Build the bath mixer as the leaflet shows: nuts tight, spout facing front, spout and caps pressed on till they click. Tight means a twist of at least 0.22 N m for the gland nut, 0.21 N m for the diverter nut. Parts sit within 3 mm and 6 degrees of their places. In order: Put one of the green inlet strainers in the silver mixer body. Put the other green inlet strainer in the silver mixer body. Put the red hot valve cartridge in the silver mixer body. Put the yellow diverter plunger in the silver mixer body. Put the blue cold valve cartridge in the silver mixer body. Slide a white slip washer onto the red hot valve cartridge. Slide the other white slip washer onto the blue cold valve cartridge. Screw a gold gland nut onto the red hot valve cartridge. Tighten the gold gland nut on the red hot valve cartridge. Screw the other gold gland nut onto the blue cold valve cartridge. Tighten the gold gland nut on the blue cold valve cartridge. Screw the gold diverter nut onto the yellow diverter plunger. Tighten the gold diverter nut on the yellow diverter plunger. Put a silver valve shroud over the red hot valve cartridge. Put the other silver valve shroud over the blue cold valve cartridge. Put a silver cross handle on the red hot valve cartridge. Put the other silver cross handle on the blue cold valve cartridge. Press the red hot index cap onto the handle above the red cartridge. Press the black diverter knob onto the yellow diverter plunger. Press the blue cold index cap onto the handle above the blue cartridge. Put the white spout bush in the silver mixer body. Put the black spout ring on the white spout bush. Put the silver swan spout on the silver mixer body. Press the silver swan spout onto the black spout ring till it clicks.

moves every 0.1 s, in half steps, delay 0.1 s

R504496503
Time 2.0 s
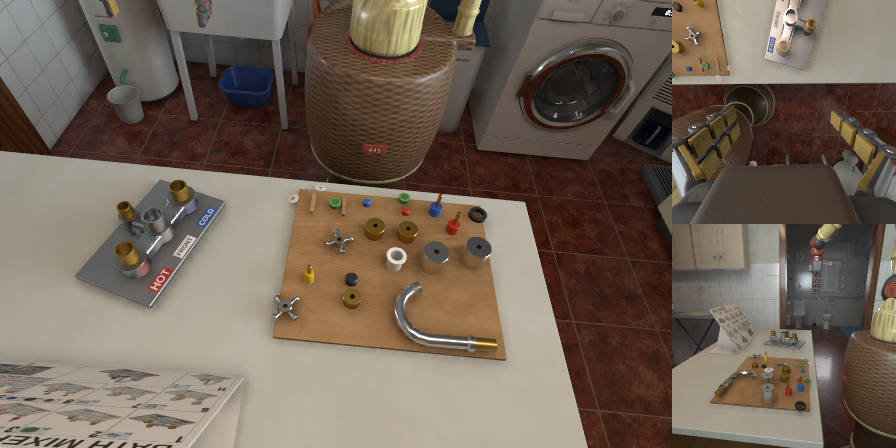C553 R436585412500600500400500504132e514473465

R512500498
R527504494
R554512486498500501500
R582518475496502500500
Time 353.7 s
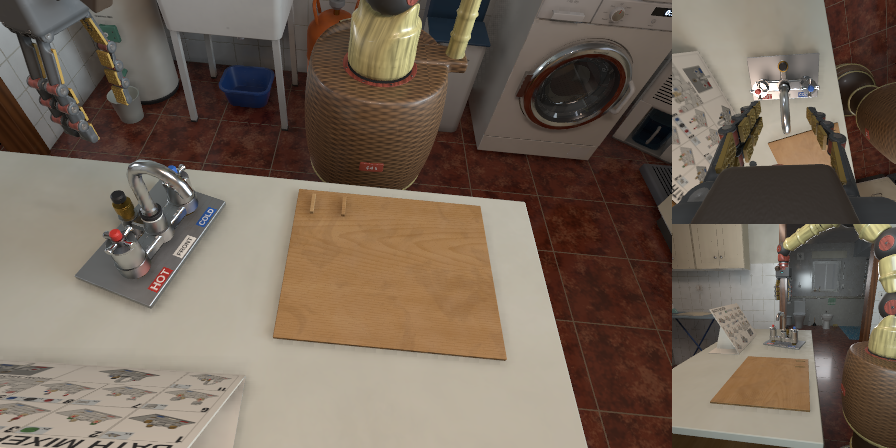C553 R427591363500600499536501593070e497501439

hold
hold
hold
hold
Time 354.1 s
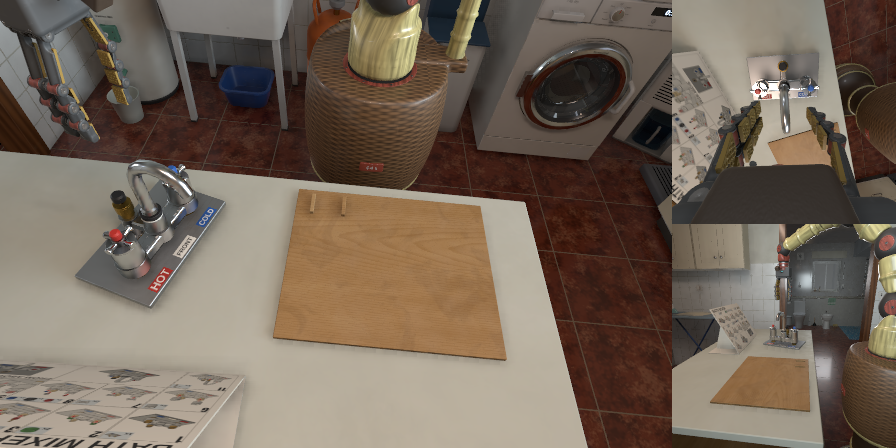C553 R427591363500600499536501593070e497501439

hold
hold
hold
hold
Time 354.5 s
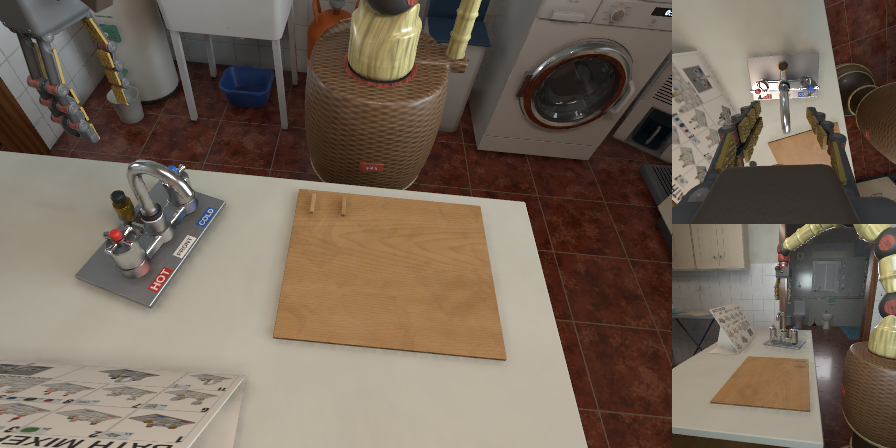C553 R427591363500600499536501593070e497501439

done
